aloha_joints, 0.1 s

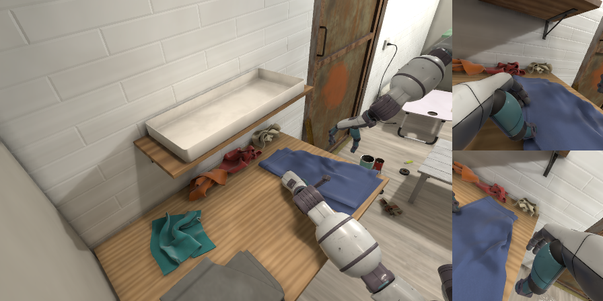R joints 32 105 -25 131 43 -54 99, 558 -496 74, 4 7 -100, 82 -57 0, 79, tips 22 9 153, 30 108 155, 6 108 154. L joints 75 7 -48 81 64 -53 19, 756 -270 27, -30 -61 -74, -81 56 -14, 50, tips 21 -23 153, 30 -94 155, 6 -93 154. Torso joints 373. Base. Camera 825 540 844, 23 -76 -61, -97 -20 -11
[1.309, 0.123, -0.830, 1.412, 1.123, -0.923, 0.325, 0.42, 0.021, -0.023, 0.153, 0.030, -0.094, 0.155, 0.006, -0.093, 0.154, 0.550, 1.835, -0.429, 2.282, 0.744, -0.940, 1.720, 0.66, 0.022, 0.009, 0.153, 0.030, 0.108, 0.155, 0.006, 0.108, 0.154, 0.373, 0.000, 0.000, 0.000]

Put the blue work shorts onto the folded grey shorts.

[1.318, 0.129, -0.836, 1.431, 1.097, -0.933, 0.341, 0.48, 0.015, -0.017, 0.153, 0.030, -0.094, 0.155, 0.006, -0.094, 0.155, 0.534, 1.810, -0.395, 2.280, 0.748, -0.965, 1.702, 0.65, 0.021, 0.008, 0.153, 0.030, 0.108, 0.154, 0.006, 0.107, 0.155, 0.373, 0.000, 0.000, 0.000]
